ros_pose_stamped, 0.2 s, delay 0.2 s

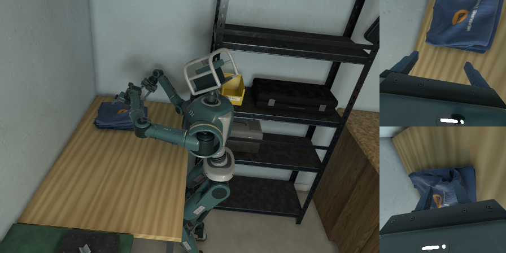R 489 -576 941, 53 2 -85, -85 -4 -53, 49. L 543 -213 1044, 45 -44 -78, -89 -13 -44, 110. Base. Camera 136 1404 2025, -1 -83 -55, -99 -5 9
right_pose: {position: {x: 0.4892, y: -0.5762, z: 0.9412}, orientation: {x: -0.696, y: 0.663, z: -0.191, w: 0.199}}
right_gripper: {position: 0.0492}
left_pose: {position: {x: 0.5427, y: -0.2126, z: 1.0438}, orientation: {x: -0.674, y: 0.660, z: -0.332, w: 0.002}}
left_gripper: {position: 0.1099}
base: {forward: 0.0000, left: 0.0000, turn_left: 0.000}

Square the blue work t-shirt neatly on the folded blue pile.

right_pose: {position: {x: 0.4795, y: -0.5842, z: 0.9237}, orientation: {x: -0.683, y: 0.676, z: -0.196, w: 0.196}}
left_pose: {position: {x: 0.5428, y: -0.2125, z: 1.0437}, orientation: {x: -0.674, y: 0.659, z: -0.333, w: 0.002}}
left_gripper: {position: 0.1100}
base: {forward: -0.0001, left: 0.0000, turn_left: 0.000}
